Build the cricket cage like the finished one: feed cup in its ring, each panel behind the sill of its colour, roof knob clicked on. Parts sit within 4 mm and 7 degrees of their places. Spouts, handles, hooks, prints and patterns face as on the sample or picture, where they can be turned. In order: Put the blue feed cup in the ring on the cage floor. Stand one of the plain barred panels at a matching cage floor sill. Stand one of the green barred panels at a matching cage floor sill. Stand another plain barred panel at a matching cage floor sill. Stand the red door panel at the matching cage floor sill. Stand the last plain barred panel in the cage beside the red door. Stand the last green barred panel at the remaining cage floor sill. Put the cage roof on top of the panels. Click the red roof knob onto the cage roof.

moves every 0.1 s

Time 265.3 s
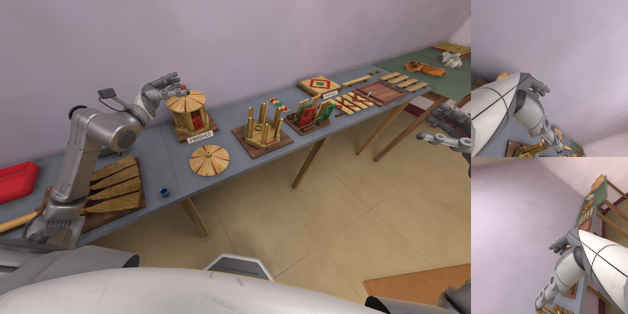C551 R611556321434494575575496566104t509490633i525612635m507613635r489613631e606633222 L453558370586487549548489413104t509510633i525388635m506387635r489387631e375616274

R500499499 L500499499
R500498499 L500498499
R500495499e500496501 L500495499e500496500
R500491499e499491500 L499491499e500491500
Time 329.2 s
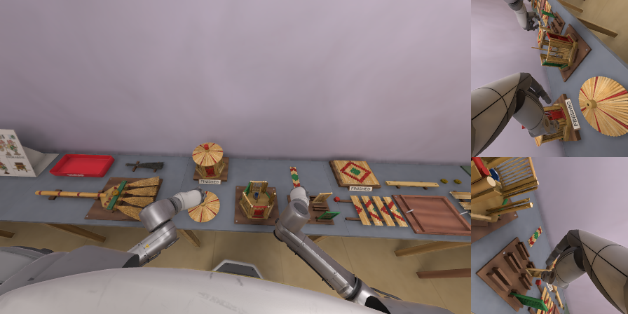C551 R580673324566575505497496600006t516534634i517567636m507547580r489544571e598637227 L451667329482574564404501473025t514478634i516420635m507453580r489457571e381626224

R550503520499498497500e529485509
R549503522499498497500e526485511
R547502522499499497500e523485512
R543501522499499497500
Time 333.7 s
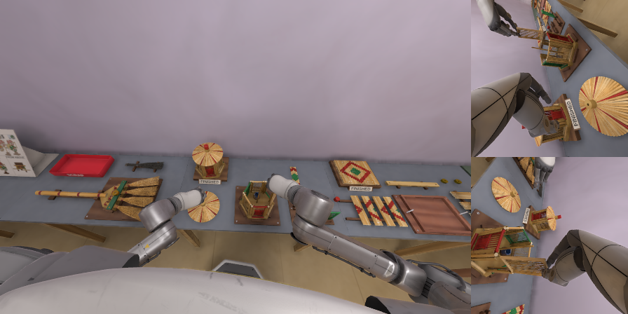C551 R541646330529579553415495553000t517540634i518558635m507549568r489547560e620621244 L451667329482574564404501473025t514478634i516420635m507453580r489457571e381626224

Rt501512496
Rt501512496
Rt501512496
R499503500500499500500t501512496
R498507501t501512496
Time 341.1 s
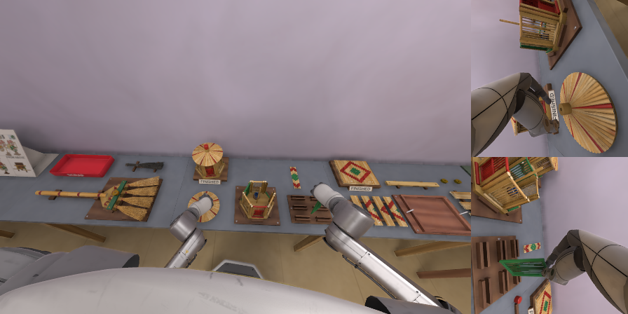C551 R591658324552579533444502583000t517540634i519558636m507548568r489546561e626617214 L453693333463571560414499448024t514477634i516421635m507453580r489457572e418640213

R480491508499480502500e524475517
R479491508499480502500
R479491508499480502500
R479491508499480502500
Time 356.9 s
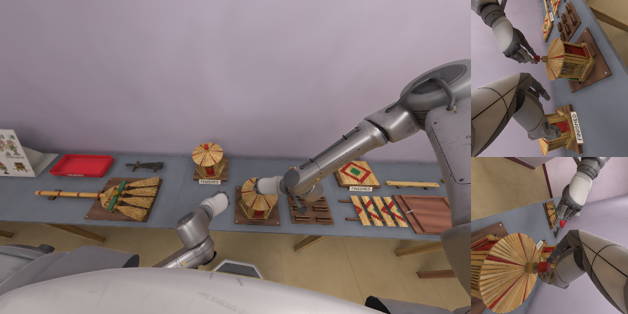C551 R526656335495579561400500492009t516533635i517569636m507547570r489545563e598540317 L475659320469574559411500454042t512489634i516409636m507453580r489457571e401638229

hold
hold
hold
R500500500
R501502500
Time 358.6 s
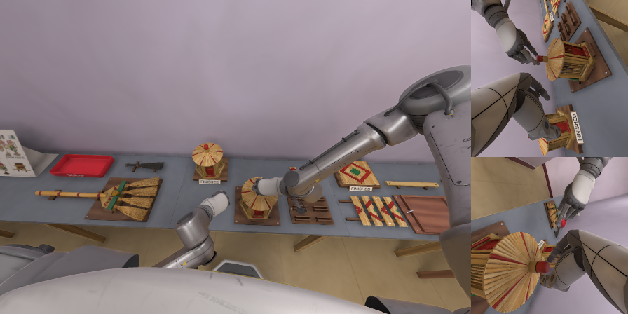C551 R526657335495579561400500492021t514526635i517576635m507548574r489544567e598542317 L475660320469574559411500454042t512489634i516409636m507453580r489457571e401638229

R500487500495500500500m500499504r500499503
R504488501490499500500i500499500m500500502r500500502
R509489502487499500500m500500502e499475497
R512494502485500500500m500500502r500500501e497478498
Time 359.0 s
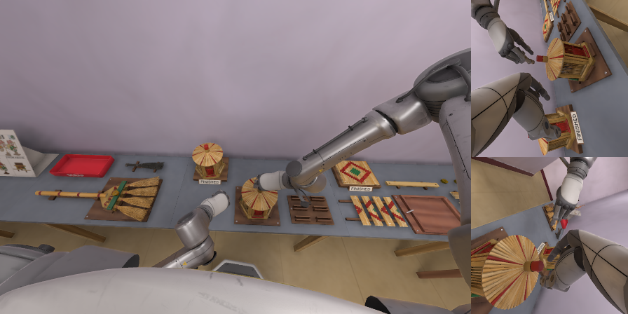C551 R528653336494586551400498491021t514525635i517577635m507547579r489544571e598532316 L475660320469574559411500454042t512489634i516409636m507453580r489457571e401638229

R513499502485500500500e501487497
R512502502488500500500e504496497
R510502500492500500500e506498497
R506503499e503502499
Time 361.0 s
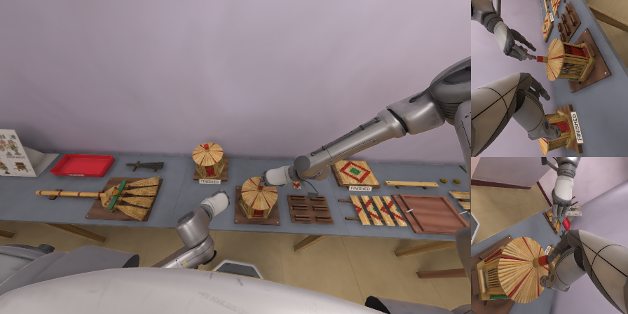C551 R533656337491593535401493491020t514525635i515576635m507547580r489543571e604533315 L475659321469574560411500454042t512489634i516409636m507453580r489457571e401638231

R500497501
R497488500501501496500t501502499i502501501
R490489499504500496500t500499499i501503500
R483497496505500496500i499500499
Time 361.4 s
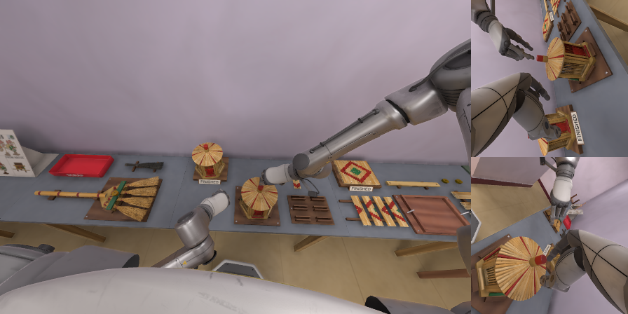C551 R533652336493593535400496492020t515526634i518578637m507547580r489543571e597526315 L475659320469574559411500454042t512489634i516409636m507453580r489457571e401638229

R481505496504500497500i499499498
R484509497503500498500i499493498
R491511499502500499500t500504500i499492499
R497514499i499495500
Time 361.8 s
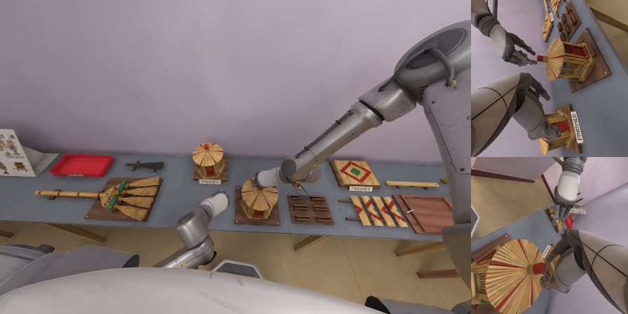C551 R526656336497591540400500492019t514525634i517574635m507547580r489543571e587528320 L475659320469574559411500454042t512489634i516409636m507453580r489457571e402638230

R500512499i500496500
R501507498t500503500i500495500e505510500
R501502498t500503500e506504499
Rt501503500i500498500
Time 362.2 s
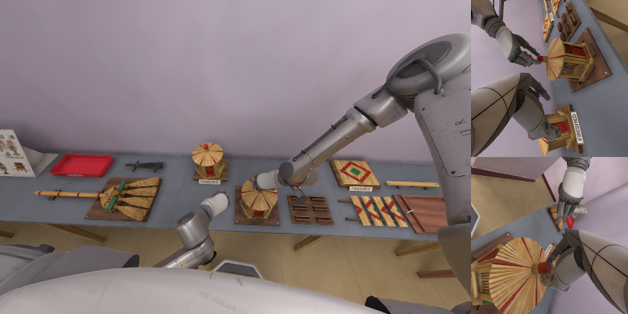C551 R526659335497591540400500492013t515529634i516570636m507547580r489543571e587532321 L475659320469574559411500454042t512489634i516409636m507453580r489457571e401638229

Rt500503501i500500499
Rt500503500
Rt501504500
R500499499i500501500
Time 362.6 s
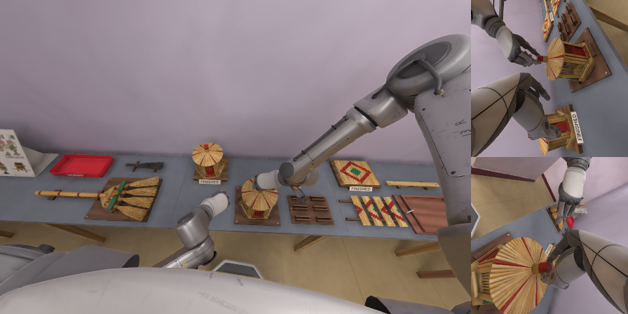C551 R526659336497591540400500492010t516533634i516571635m507547580r489543571e587532321 L475659320469574559411500454042t512489634i516409636m507453580r489457571e401638229

R500498499t500504499i500496499m500500499
R500497499t500506498i501492498m500500497r500500497
Rt500505499i501494499m500500496
Rt500505499i501494499r500500497
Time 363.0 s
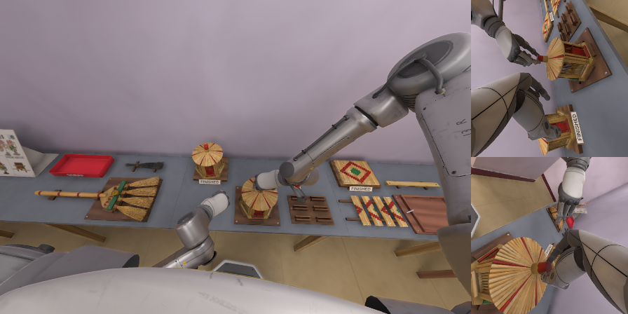C551 R526659336497591540400500492009t516533634i517570635m507547577r489543568e587532321 L475659320469574559411500454042t512489634i516409636m507453580r489457571e401638229

Rt500507498i501493498m500500497r500500497
Rt500508498i501492498m500500497r500500497
Rt500508498i501492498
R500499498t500504499i500497499m500499500r500500501
R500500498t500499500i500501500m500500502r500500502
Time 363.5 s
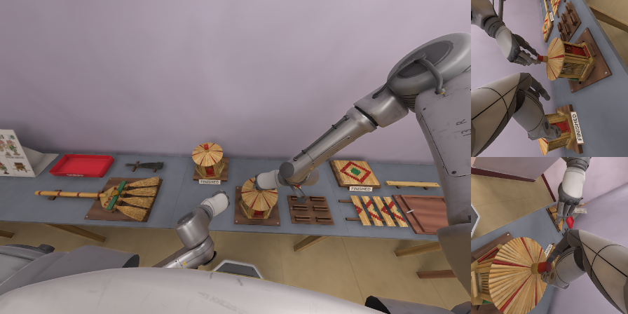C551 R526659336497591540400500492009t516533634i517570635m507547575r489543566e587532321 L475659320469574559411500454042t512489634i516409636m507453580r489457571e401638229

R500501499
R500500499t500499500i500501500
R500494499t500499500i500501500
R500487499t500498500i500502500
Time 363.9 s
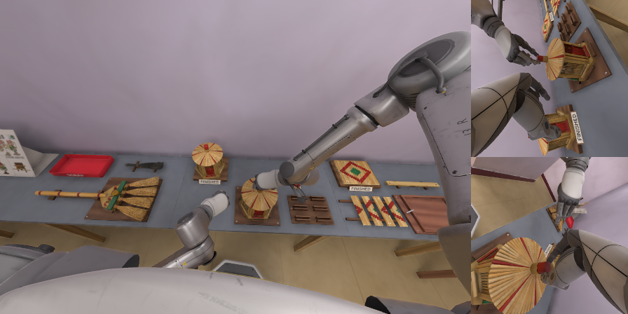C551 R526659336497591540400500492011t515532634i517571635m507547576r489543567e587531321 L475659320469574559411500454042t512489634i516409636m507453580r489457571e401638229

R506482497501500500500t499493500i500505500m500500501r500500501
R514481495503500500500t499490500i500509500m500500502r500500502
R530486492506500501500t498488500i499511500m500500502r500500503
R546494489510500501500t498489500i499512500m500500502
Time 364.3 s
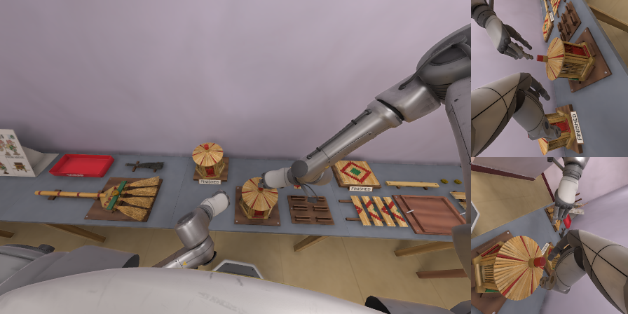C551 R535651334496589546400500492028t514521634i516582635m507547578r489543570e594525317 L475659320469574559411500454042t512489634i516409636m507453580r489457571e402638229

R556502486512500501500t498489500i500512500m500500502r500500502e561514469
R558506486513500501500t499492500i500508500e567520460
R557507486513500501500e574527445
R554507486513500501500m500500501e575532431
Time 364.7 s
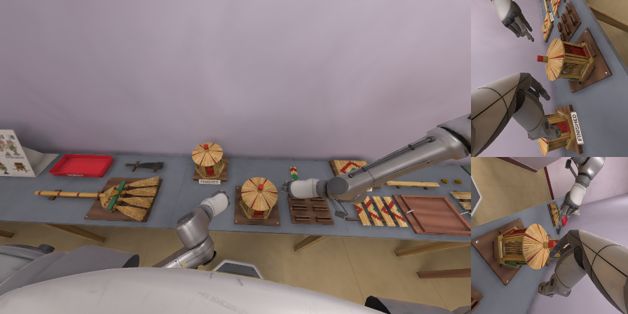C551 R555653330495580560400500492041t512512634i516591635m507547580r489543571e621532300 L475659320469574559411500454042t512489634i516409636m507453580r489457571e401638229

R543505489510500501500e559527435
R530503493505500500500e536517453
R515502497e516507477
hold
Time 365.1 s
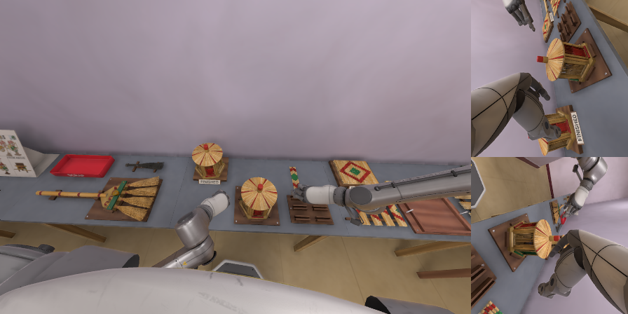C551 R569655328495574567400500492042t512511634i516591635m507547580r489543571e638540281 L475660321469574559411500454042t512489634i516409636m507453580r489457571e400638230

R498500500
hold
hold
hold
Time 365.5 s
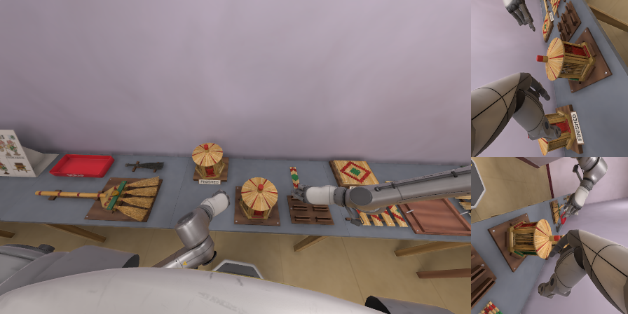C551 R569655327495575566400500492042t512511634i516591635m507547580r489543571e638540280 L475660320469574559411500454042t512489634i516409636m507453580r489457571e401638230

R499498498501500500500
hold
R498499499
hold
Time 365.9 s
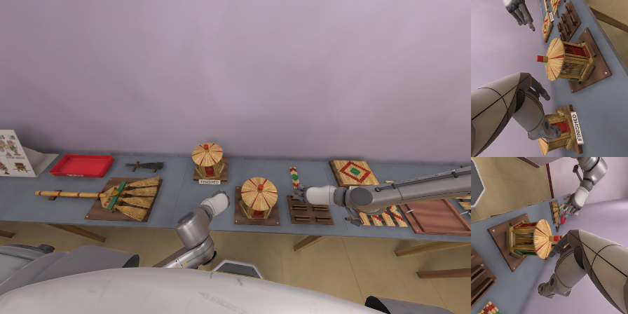C551 R569655327495574567400500492042t512511634i516591635m507547580r489543571e638540280 L475660320469574559411500454042t512489634i516409636m507453580r489457571e401638230

hold
hold
hold
hold
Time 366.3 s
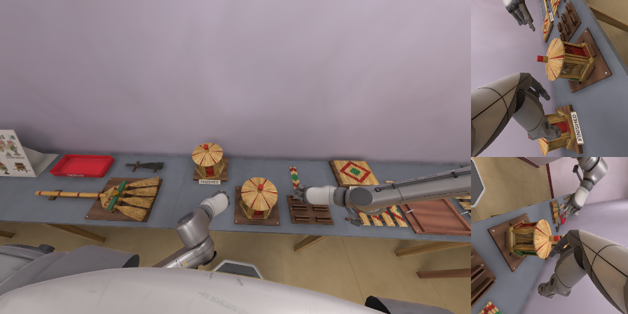C551 R569655327495574567400500492042t512511634i516591635m507547580r489543571e638540280 L475660320469574559411500454042t512489634i516409636m507453580r489457571e401638230

hold
hold
hold
hold
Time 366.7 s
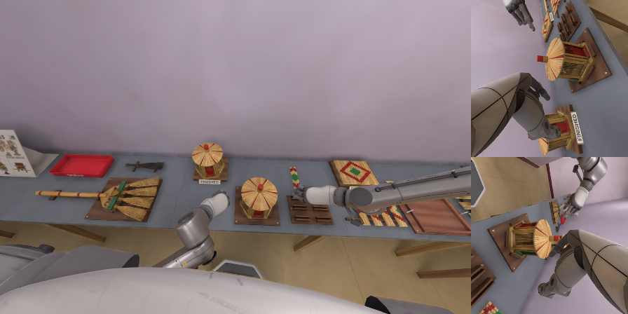C551 R569655327495574567400500492042t512511634i516591635m507547580r489543571e638540280 L475660320469574559411500454042t512489634i516409636m507453580r489457571e401638230

done
